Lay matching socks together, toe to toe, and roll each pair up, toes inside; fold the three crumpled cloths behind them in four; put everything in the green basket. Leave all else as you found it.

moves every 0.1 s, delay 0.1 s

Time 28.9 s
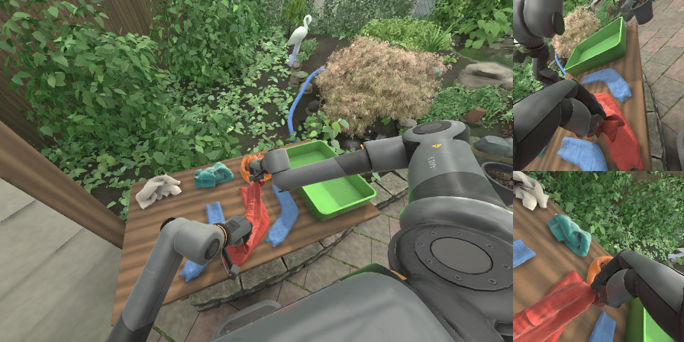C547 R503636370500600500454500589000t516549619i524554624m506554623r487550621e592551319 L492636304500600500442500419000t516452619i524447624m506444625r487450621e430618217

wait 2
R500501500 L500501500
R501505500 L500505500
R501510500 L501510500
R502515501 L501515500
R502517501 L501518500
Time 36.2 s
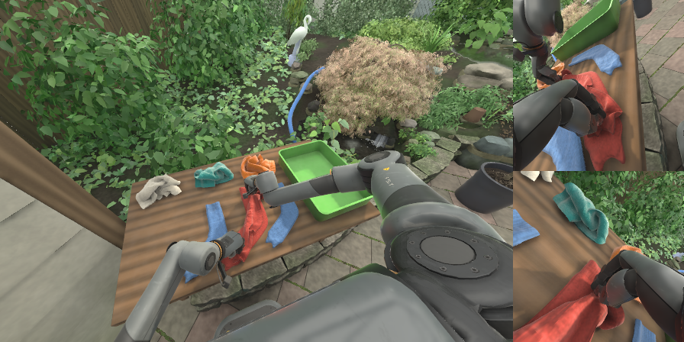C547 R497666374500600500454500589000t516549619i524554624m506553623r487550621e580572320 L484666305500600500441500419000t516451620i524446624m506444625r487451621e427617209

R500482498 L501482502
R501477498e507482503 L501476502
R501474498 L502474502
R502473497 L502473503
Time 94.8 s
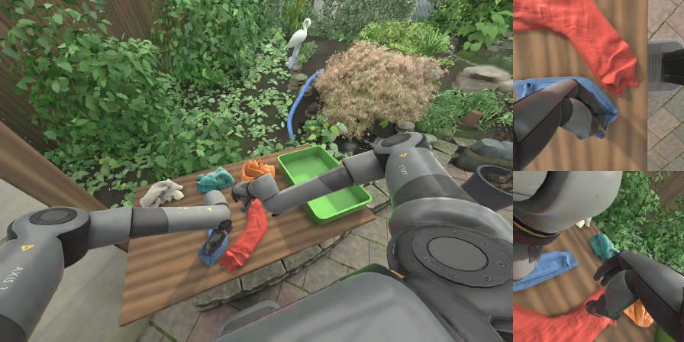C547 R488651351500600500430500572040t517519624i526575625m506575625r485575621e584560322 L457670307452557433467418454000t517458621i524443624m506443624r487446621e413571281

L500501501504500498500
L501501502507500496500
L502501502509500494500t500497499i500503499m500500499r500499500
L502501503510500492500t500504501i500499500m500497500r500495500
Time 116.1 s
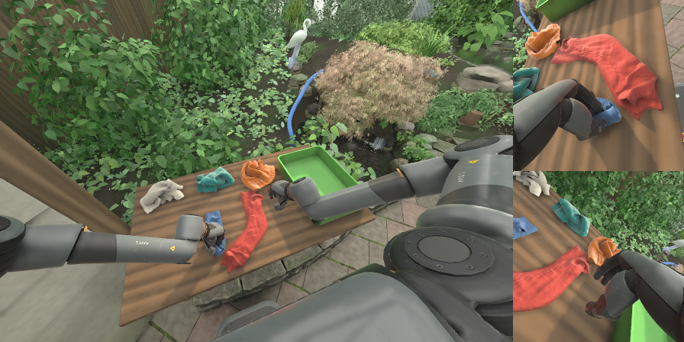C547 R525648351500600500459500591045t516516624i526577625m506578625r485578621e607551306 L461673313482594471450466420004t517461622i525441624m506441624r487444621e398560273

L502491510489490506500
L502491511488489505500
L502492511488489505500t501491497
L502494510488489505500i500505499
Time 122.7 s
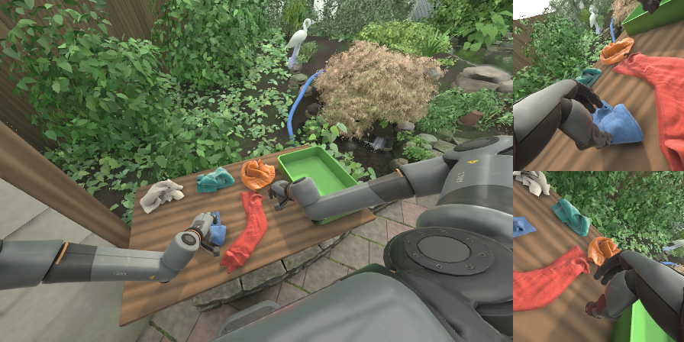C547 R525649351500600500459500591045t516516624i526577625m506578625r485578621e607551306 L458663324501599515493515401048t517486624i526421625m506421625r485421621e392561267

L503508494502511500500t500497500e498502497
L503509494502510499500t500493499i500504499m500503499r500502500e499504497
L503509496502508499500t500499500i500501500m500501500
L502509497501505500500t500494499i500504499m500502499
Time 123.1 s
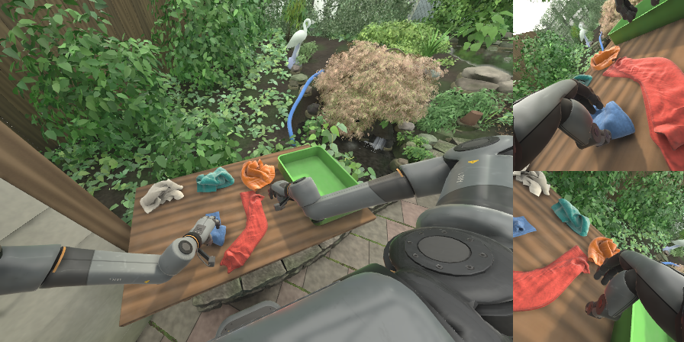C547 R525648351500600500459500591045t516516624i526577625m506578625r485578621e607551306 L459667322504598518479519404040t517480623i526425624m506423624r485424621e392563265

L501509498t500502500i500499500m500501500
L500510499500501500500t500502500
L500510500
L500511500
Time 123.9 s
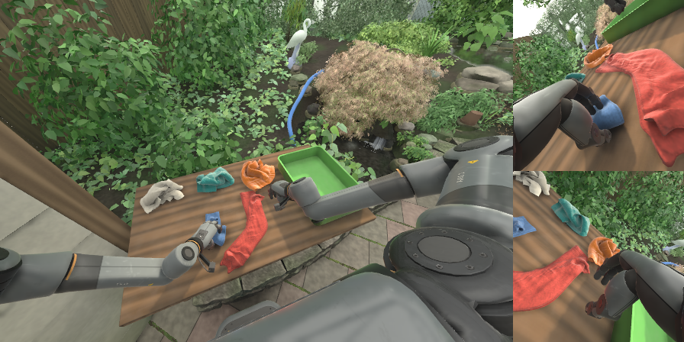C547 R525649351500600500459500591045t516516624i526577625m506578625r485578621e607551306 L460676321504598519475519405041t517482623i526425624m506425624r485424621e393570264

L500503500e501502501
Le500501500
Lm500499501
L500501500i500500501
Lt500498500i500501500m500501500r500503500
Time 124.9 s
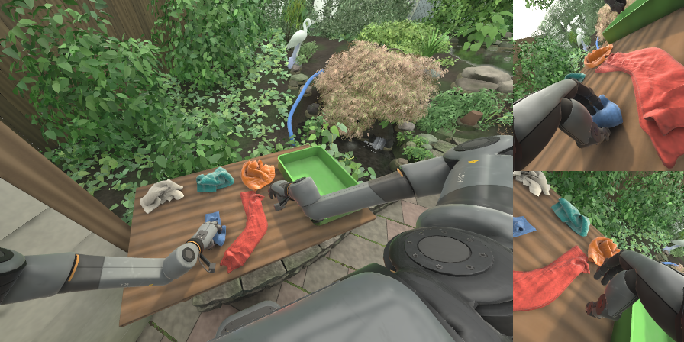C547 R525648351500600500459500591045t516516624i526577625m506578625r485578621e607551306 L460676322505598520475521405033t517477623i526427624m506427623r485429621e394571264

L500501502501500500500t501488498i500506499m500503500
L500500503499500500500i499507499r500503500
L501499503495500501500t501491498m500503499r500503499
L501499504491500502500i500505500m500503500r500504500
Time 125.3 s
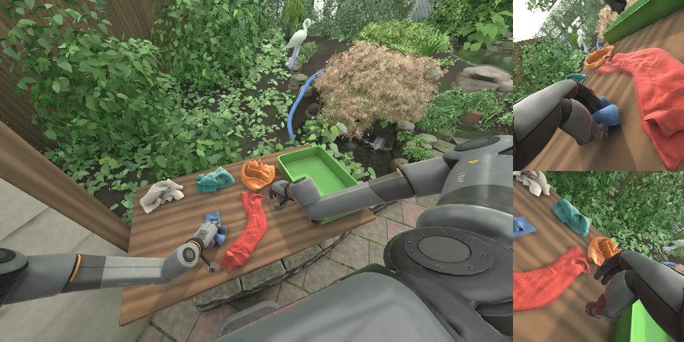C547 R525648351500600500459500591045t516516624i526577625m506578625r485578621e607551306 L460676323505598521475522406020t517468622i525432624m506430624r486432621e394572264

L501498505488500503500t500496499i500504499m500503500
L502498504485500504500t500496499i500504499m500503500r500503500e513475525
L502498503484500504500t500496499i500504499m500503500r500503500e518471529
L501498504486500504500e518477524
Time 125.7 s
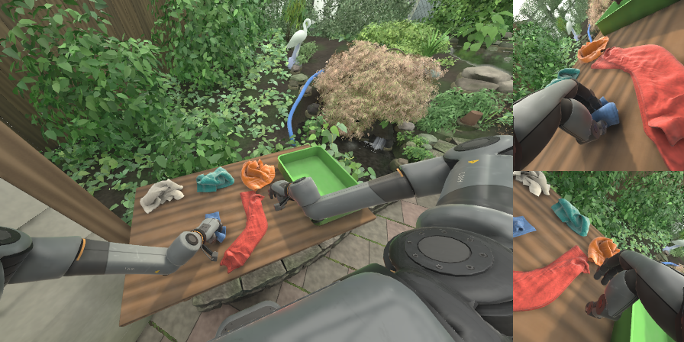C547 R525648351500600500459500591045t516516624i526577625m506578625r485578621e607551306 L461676324501600504474504403014t517465621i525436623m506434623r486435621e398564272

L501498503487500504500t501496499e515481518
L500499502489499503500t501495499i500504499m500502500r500502500
L500499501491499502500e514488513
L500499502492500502500
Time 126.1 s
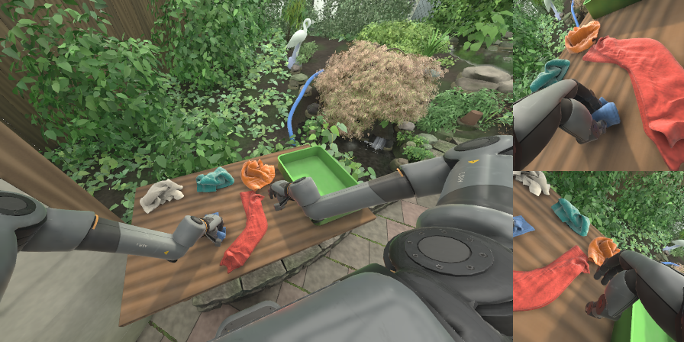C547 R525648351500600500459500591045t516516624i526577625m506578625r485578621e607550305 L461674325496599485475484404012t517464621i525437623m506435623r486438621e404555280

L501499501493500502500t500495499i500504500m500502500e511490509
L501499501495500502500r500501500
L500500501496500501500t501494499e507496505
Lt501493498i500505499m500502500r500502500e503499502
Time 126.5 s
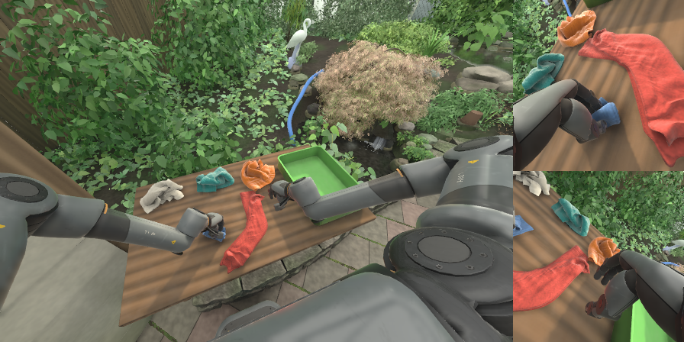C547 R525648351500600500459500591045t516516624i526577625m506578625r485578621e607551305 L461674325493597475476474406011t517464622i525438624m506437623r486439621e409551284

L500500500m500503500
Lt501493498i500505499r500502500
Lt501492498
Li500505499
Li500506498m500503499r500502499
Lt501491497
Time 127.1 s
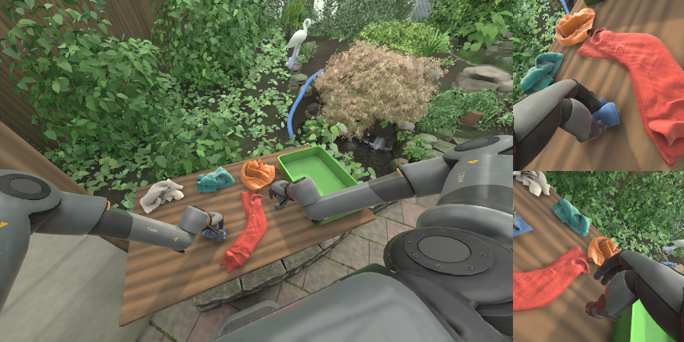C547 R525648351500600500459500591045t516516624i526577625m506578625r485578621e607551305 L461674326493596474476473407009t517464622i525439624m506438624r486442621e410551285

hold
Lr500501500
L499499500498499501500
L499497502495497501500e507494505
L499494505492495502500e511490507
L499492507490493502500e520485512
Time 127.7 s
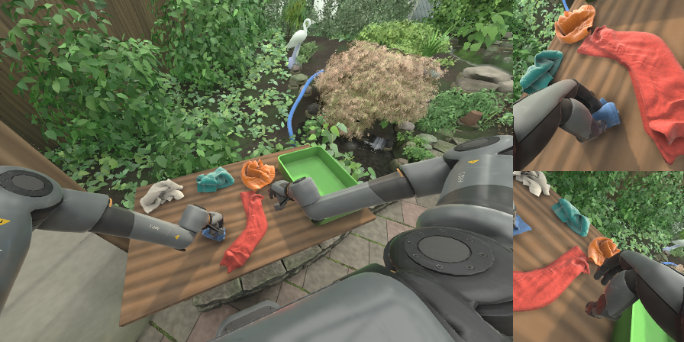C547 R525648351500600500459500591045t516516624i526577625m506578625r485578621e607551306 L461673326493595470478469407009t517464622i525439624m506438624r486443621e411549286

L499491508488492502500e524483513
L498491508487491502500e521488511
L497492508486490502500e517497508
L497494508486490501500
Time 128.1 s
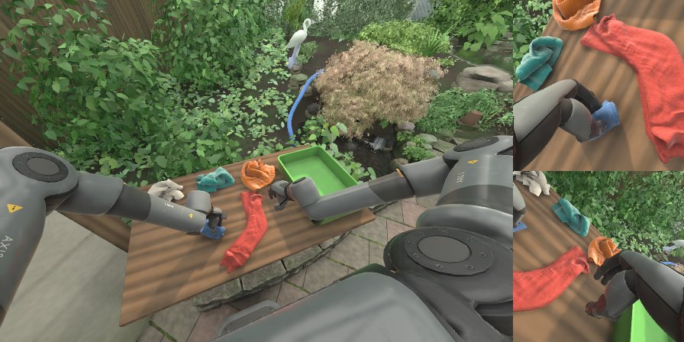C547 R525649351500600500459500591045t516516624i526577625m506578625r485578621e607551305 L460670328494588454489453412009t517464622i525439624m506438624r487443621e420544290

L497497508486491501500
L497500508486491500500
L496503510486490499500
L495505512487489499500
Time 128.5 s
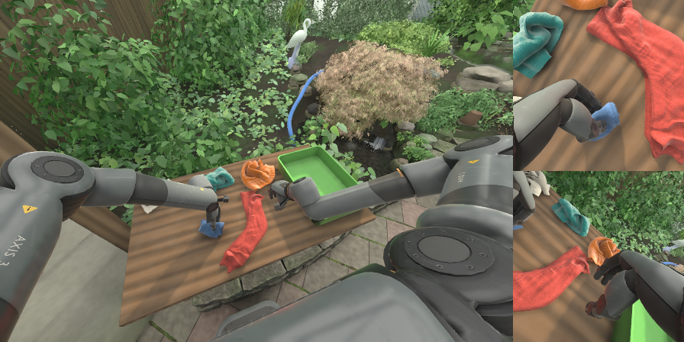C547 R525648351500600500459500591045t516516624i526577625m506578625r485578621e607551305 L459668332501577436502436423009t517464622i525439624m506438624r487443621e423549291

L494505512487489499500
L494505512488490499500
L495505510489491498500
L496504509492493498500
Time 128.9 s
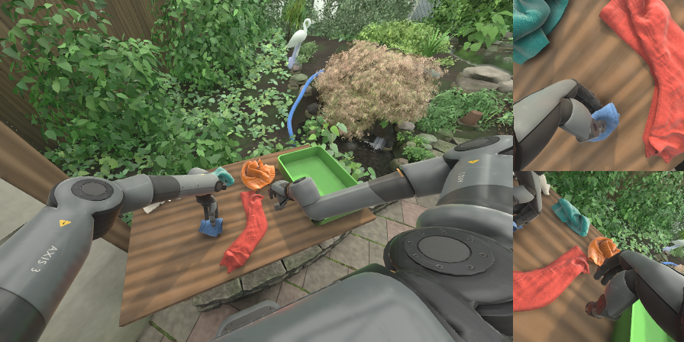C547 R525648351500600500459500591045t516516624i526577625m506578625r485578621e607551305 L457670337514563423512422438009t517464622i525439624m506438624r487443621e430564291

L496503507494495499500
L497502503497497500500
L498501499
hold
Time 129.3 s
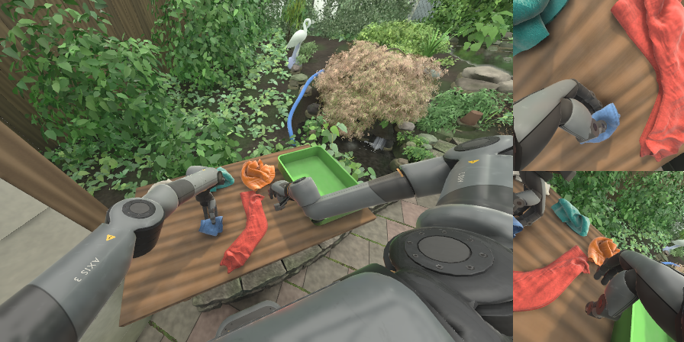C547 R525648351500600500459500591045t516516624i526577625m506578625r485578621e607551305 L456671339522554419514416448009t516464622i525439624m506438624r487443621e443576288

L498500501500500500500
hold
hold
L500499500
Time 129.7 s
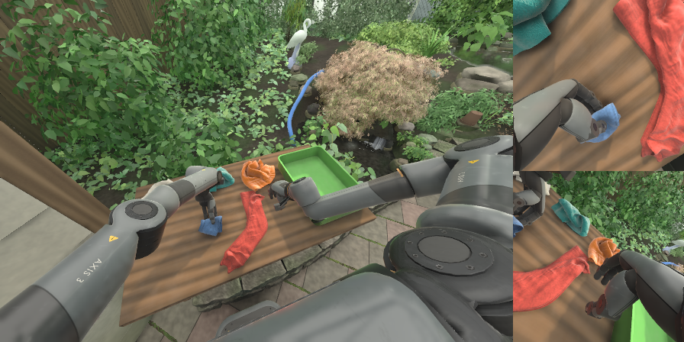C547 R525648351500600500459500591045t516516624i526577625m506578625r485578621e607551306 L456671339522554419514416447009t516464622i525439624m506438624r487443621e445576288

hold
hold
hold
L500500501504500501500
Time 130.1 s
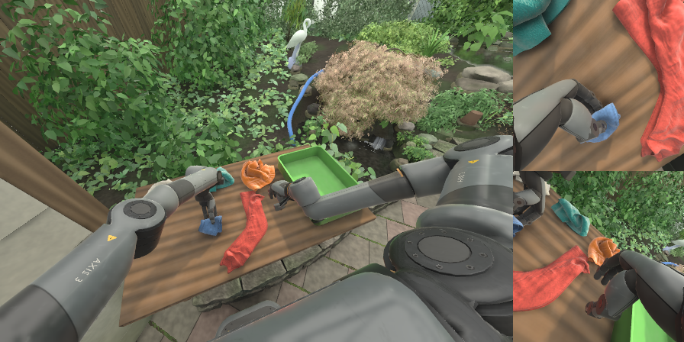C547 R525648351500600500459500591045t516516624i526577625m506578625r485578621e607551306 L456671339522555419515416447009t516464622i525439624m506438624r487443621e444576289

L500500502508500502500t501492498
L498499501511500503500t501493498i500504499
L499500501514500504500t501494498
L499500502516499504500t501496499i500502500m500501500r500499500
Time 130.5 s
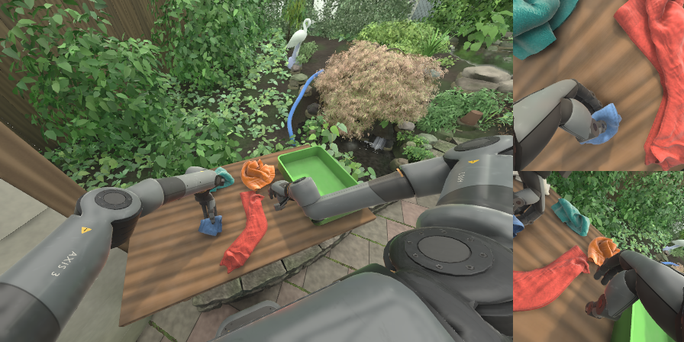C547 R525648351500600500459500591045t516516624i526577625m506578625r485578621e607551305 L455671340520563425517423439009t516464622i525439624m506438624r487443621e432567290

L501500501516499504500t501502500i500499500m500499500r500495500
L501500501515500504500t501509501i501494501m500494501r499491500
L500501501515500504500t500506501i500497500m500498500r499494500
L499501501514500504500t500510501i501493500m500494500r499492500e495483500
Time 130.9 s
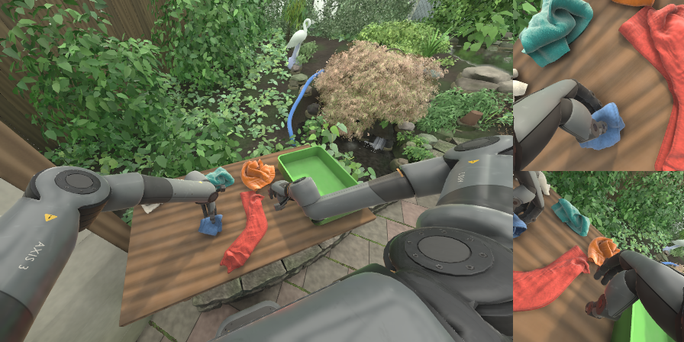C547 R525648351500600500459500591045t516516624i526577625m506578625r485578621e607551306 L455672341516580442521440423014t517467623i525437624m506436624r486438621e425554291

L499500500514500504500t500504500i500498500m500499500r500497500e490492498
L499500501514500504500t500505500i500496500m500496500r500495500e486498495
L500500501514500503500t500501500i500499500m500499500r500498500e482504492
L500500500513500503500t500503500i500497500m500497500r500497500e478512489
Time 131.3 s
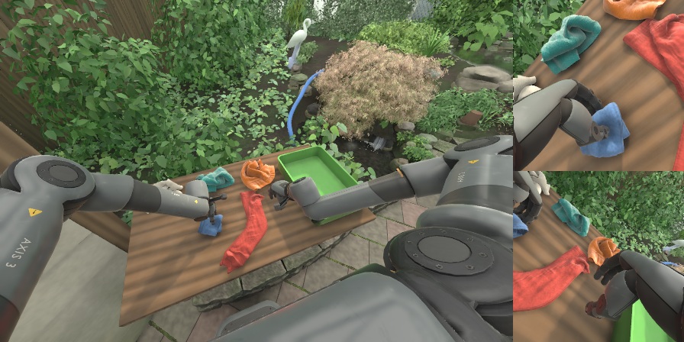C547 R525648351500600500459500591045t516516624i526577625m506578625r485578621e607551305 L455672342510591460524459412027t517475624i525432625m506432624r486432621e421549290

L500500501513500503500t500501500i500498500
L500500501513499503500t500502500i500497500m500497500r500498500e482516488
L500500501512499503500t500502500r500498500
L500501501509500503500t500503500i500498500m500498500r500498500
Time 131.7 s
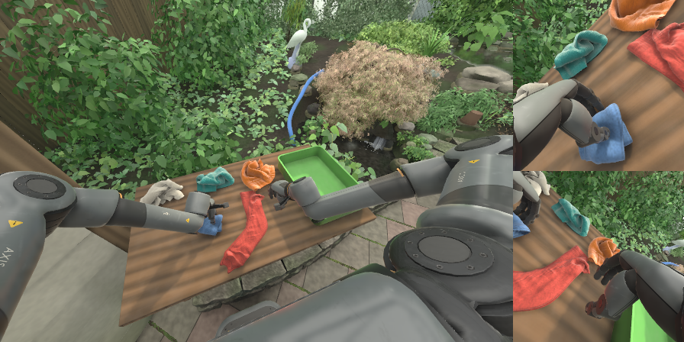C547 R525648351500600500459500591045t516516624i526577625m506578625r485578621e607550305 L455672343506598479526478406031t517477624i526429625m506429624r485429621e413554286

L499501501508500502500m500498500r500498500
L500501501506500501500i500499500
L500502500504500501500t500501500i500499500r500499500
L500501500504500501500m500499500r500499500
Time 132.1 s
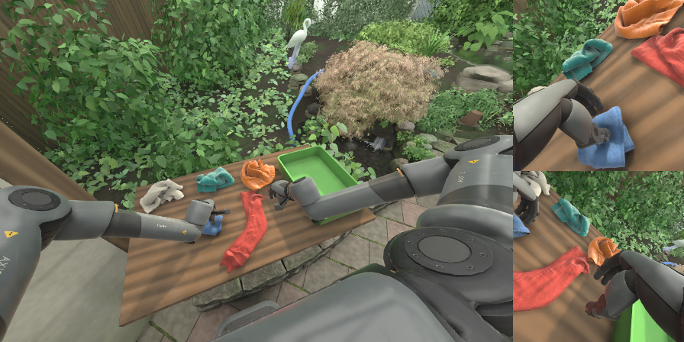C547 R525648351500600500459500591045t516516624i526577625m506578625r485578621e607550305 L454673344502600491527490404036t516480623i526427625m506427624r485427621e410559283

L500501500503500501500t500502500i500499500m500499500r500499500
L500498500503500501500i500499500m500499500r500499500
L500493500503501501500i500498500m500498500r500499500
L499489500502500501500t501501500i500499500m500499500r500499500
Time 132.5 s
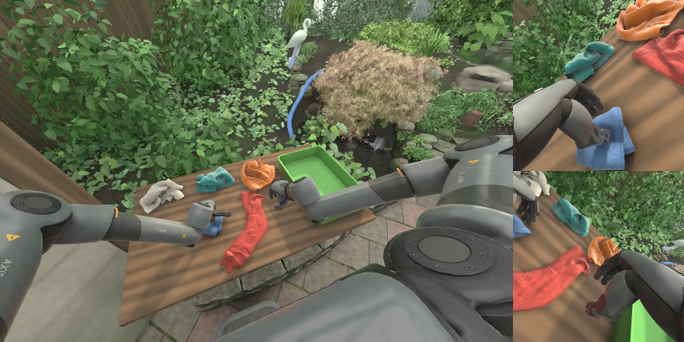C547 R525648351500600500459500591045t516516624i526577625m506578625r485578621e607550305 L454673344501600496527496404039t516481623i526426625m506426625r485426621e409560282

L499485500502500500500t500501500i500499500m500499500r500498500
L500485500502500500500t500501500i500499500m500499500
L500488500502500501500r500499500e499491501
L501493500
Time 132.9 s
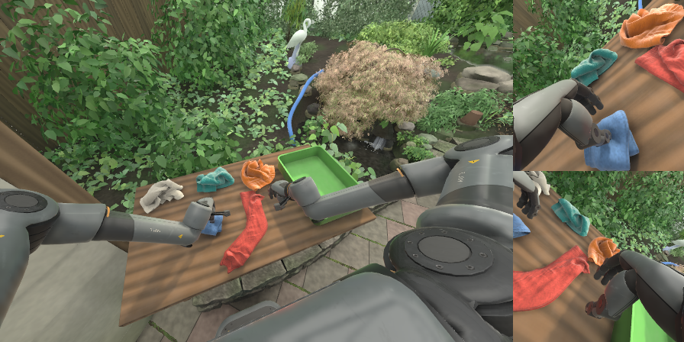C547 R525648351500600500459500591045t516516624i526577625m506578625r485578621e607550305 L454667344500600499527499404041t517482623i526425625m506424625r485424621e406557281

hold
L500500500
hold
L500499499t500501500
L502497492500503500500
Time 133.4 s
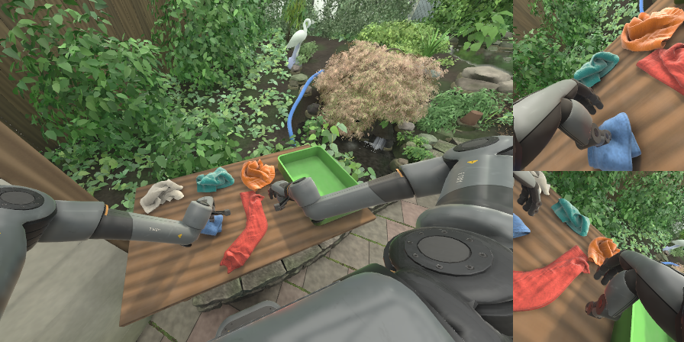C547 R525649351500600500459500591045t516516624i526577625m506578625r485578621e607551305 L454666344499600500526500404042t517482623i526424625m506424625r485424621e407556282

L504494485500507500500i500499500r500499500
L506491477500510500500
L508489472500511500500t500501500m500499500e488489492
L508488470500513500500e487486491
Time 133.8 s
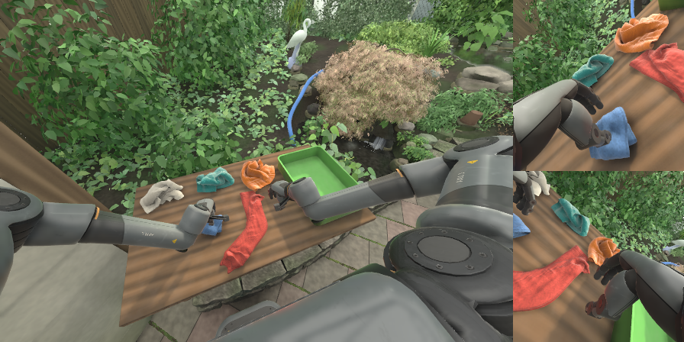C547 R525649351500600500459500591045t516516624i526577625m506578625r485578621e607551305 L456663338499600500517500402043t517483623i526423625m506424625r485423621e403554279

L509489469500514500500r500499500e485491488
L509492469499514500500e485497486
L509494471499513500500t500501500i500499500m500499500e486500486
L509497474500513499500
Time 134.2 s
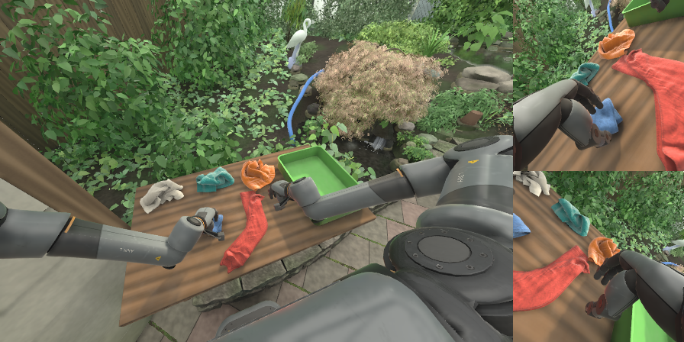C547 R525649351500600500459500591045t516516624i526577625m506578625r485578621e607551305 L460658325499600500497500400044t517484623i526423625m506423625r485422621e397550274

L510500477500513499500m500499500r500499500
L511502478500513500500i500499500e494506492
L512504479500513500500t500501500m500499500e492511489
L513504480501513499500
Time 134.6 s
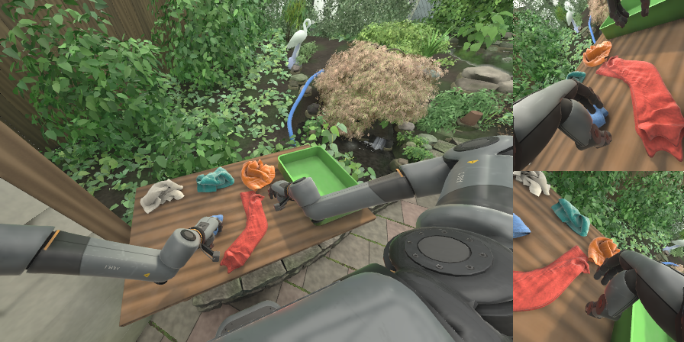C547 R525649351500600500459500591045t516516624i526577625m506578625r485578621e607551306 L464658314500600501478501403046t516484623i526422625m506422625r485422621e393551270

L513504480501513499500t500501500i500499500m500499500r500499500
L514504481501513500500
L514504483501513500500t500501500i500499500m500499500r500499500
L513504484501512499500e501504500
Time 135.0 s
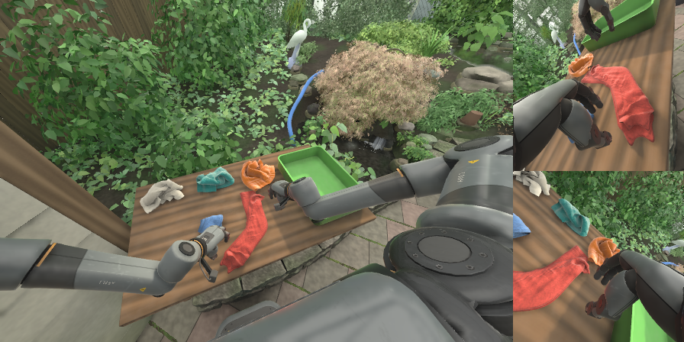C547 R525648351500600500459500591045t516516624i526577625m506578625r485578621e607551306 L470659306501600503459503409047t516485623i526421625m506421625r485421621e391555267

L512504486501510499500t500501500i500499500r500499500e501505500
L510503489501509499500e501503501
L507502491501507499500
L504501494
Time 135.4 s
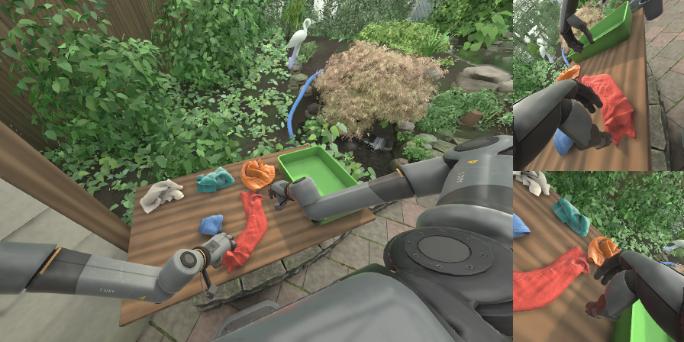C547 R525648351500600500459500591045t516516624i526577625m506578625r485578621e607551306 L475661300502600504445505417049t516486623i527421625m506420625r484420621e392557267

L502501497500501500500
hold
hold
L500503501
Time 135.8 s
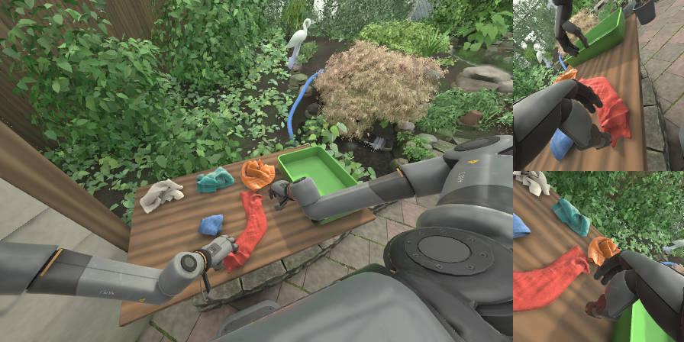C547 R525648351500600500459500591045t516516624i526577625m506578625r485578621e607551306 L477661298503600505442505419049t516486623i527420625m506420625r484420621e392558267

L500507501
L501510501500499500500
L502511502500498500500
L502512502500498500500
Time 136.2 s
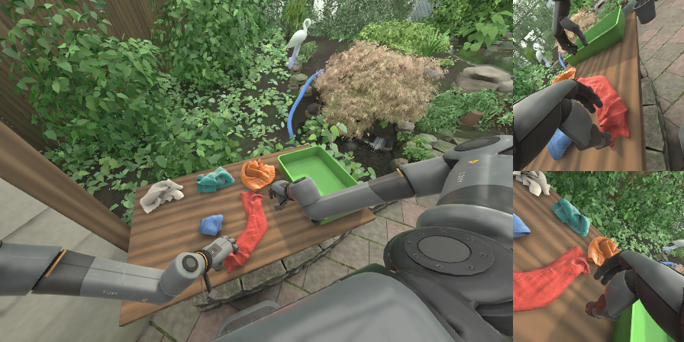C547 R525648351500600500459500591045t516516624i526577625m506578625r485578621e607551306 L477664298503600504442505418049t516486623i527420625m506420625r484420621e392560267

L502513501
L500513501500499500500
L500512501
L501510501e504507501
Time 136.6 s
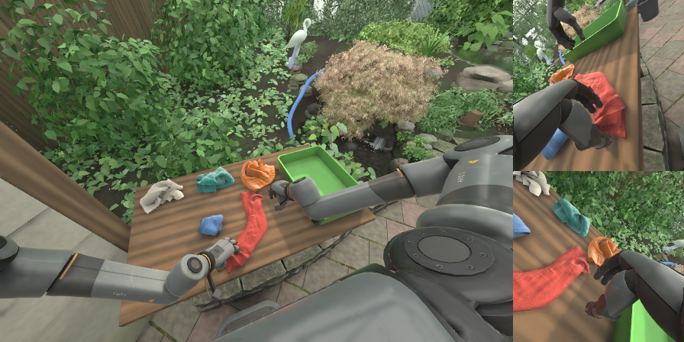C547 R525648351500600500459500591045t516516624i526577625m506578625r485578621e607551305 L477670299502600504444505417049t516486623i527420625m506420625r484420621e394565267

L500509500e503506501
L500509500e502506500
L500509500e502507499
L500507500e502507498
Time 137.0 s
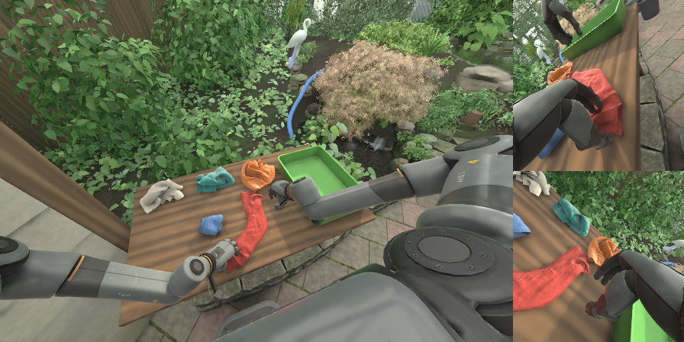C547 R525648351500600500459500591045t516516624i526577625m506578625r485578621e607550305 L477674299502600504444505417049t516486623i527420625m506420625r484420621e395568267

L500507500e502507498
L500506500e502505499
L500505500e501503500
Le501502500
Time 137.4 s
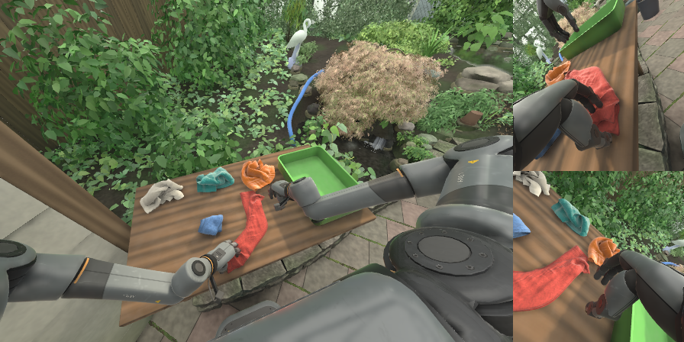C547 R525648351500600500459500591045t516516624i526577625m506578625r485578621e607551306 L478677299503600504444505417049t516486623i527420625m506420625r484420621e396571267

L500501499
hold
hold
L500500500t501498500i500502500m500502500r500502500
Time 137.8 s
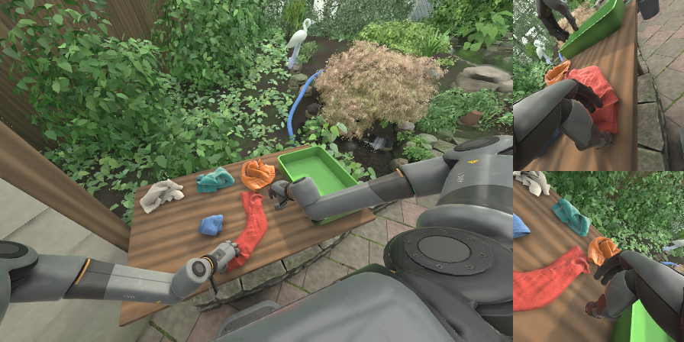C547 R525648351500600500459500591045t516516624i526577625m506578625r485578621e607551306 L478678299503600504444505417049t516486623i527420625m506420625r484420621e396572267

L500500501t501496500m500501500r501506500
L501500502t501491500i500505500m500502500
L501500502501500500500t501491499m500503499r500505500
L501500502t500497500i500504500m500505500
L501501502i500501500m500501500r500503500
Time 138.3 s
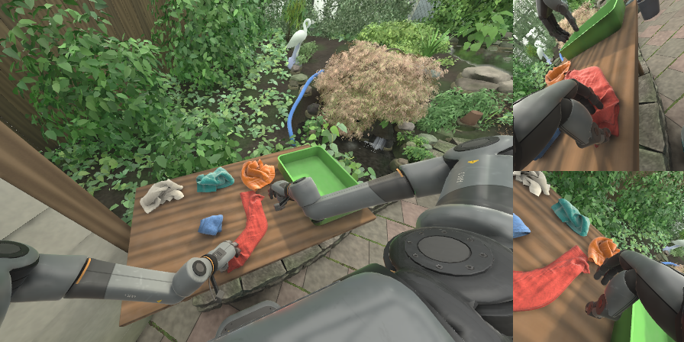C547 R525648351500600500459500591045t516516624i526577625m506578625r485578621e607551306 L478678300503600505444506417038t518478623i526424625m506423624r485426621e396572267

L502500503500500499500t500497500i500503500m500501500r500503500
L502500503t499497500i500504500m500503500r500504500
L501500503i500505500m500504500r500503500
L502500502t500497500i500505500m500504500r500504500
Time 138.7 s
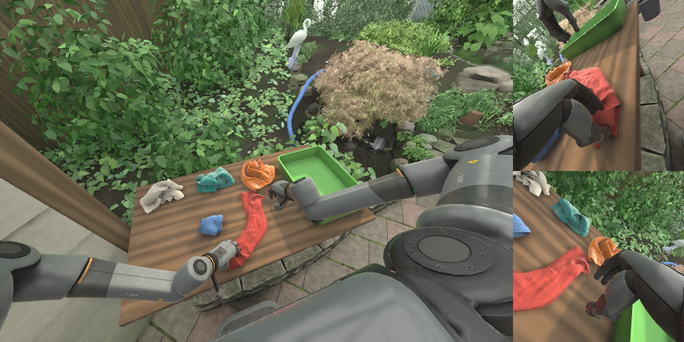C547 R525648351500600500459500591045t516516624i526577625m506578625r485578621e607551306 L479678301504600505444506417032t517476623i526428625m506426624r485430621e397572267

L502500502501500500500t500497500i500505500m500504500r500503500
L502500503t500497500i500505500m500504500r500504500
L502500503498500501500t500497500i500504500m500504500
L502499503495500503500t500497500i500505500m500504500r500504500
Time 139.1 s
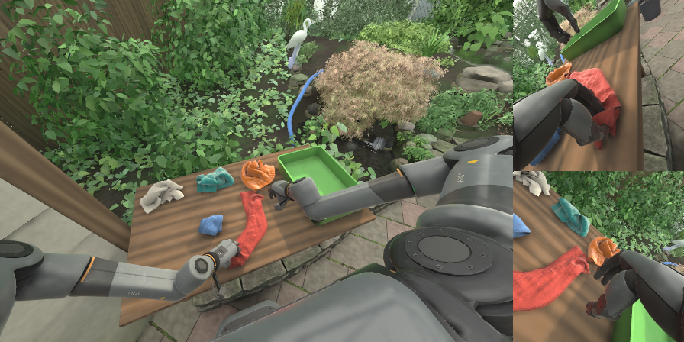C547 R525648351500600500459500591045t516516624i526577625m506578625r485578621e607551306 L479678302503600506444507417024t517473623i525434625m506431624r486434621e397573267

L502499503493500505500t500497500m500504500
L503499503491500506500t500497500i500504500m500504500r500504500
L503499503491500506500t500496500m500504500e520479526
L502499502491500506500t500496500i500504500m500504501r500504500
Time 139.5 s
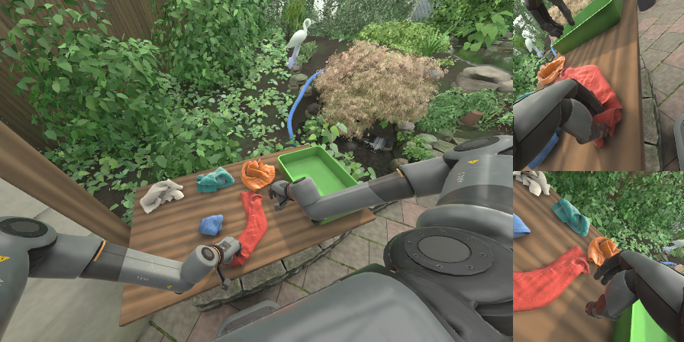C547 R525648351500600500459500591045t516516624i526577625m506578625r485578621e607551305 L480677303496600495444493417016t517470623i525438625m506436624r486438621e402567274

L501499502493500505500t500496500m500504501
L501499501494500504500t500498499m500499500r500505500
L500499500495500504500t501493498i500505498m500502499r500505500
L500499501496500503500t501488496i499508497m500503498r500505500e509494507
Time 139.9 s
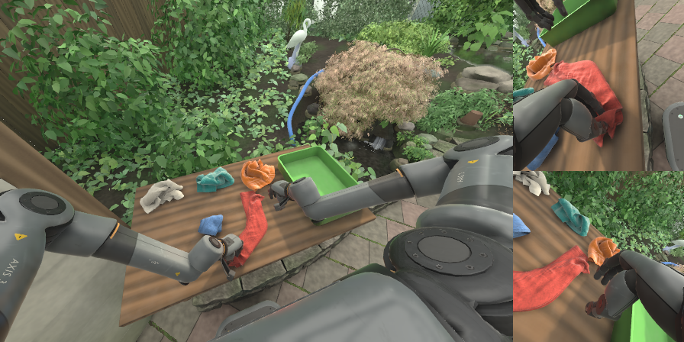C547 R525648351500600500459500591045t516516624i526577625m506578625r485578621e607551306 L480677304489598484445481418009t517466623i525441625m506439625r486442621e410560283

L500500501497500502500t501488497
L501500500498500501500t501492498
L500499500499500501500
hold
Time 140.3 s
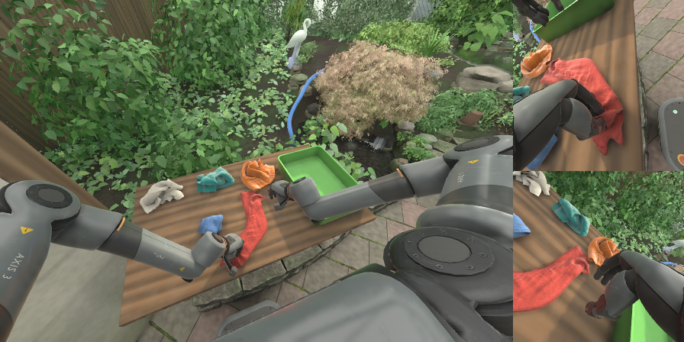C547 R525648351500600500459500591045t516516624i526577625m506578625r485578621e607551305 L480677304487597480446476419001t517460622i524444624m506442623r487446621e413558285

L500500500m500502500
Lt501493498
Li500506499
Lt501492497r500501500
Li499507498m500502499
Lt501491497r500502500
hold
L501498502497500502500
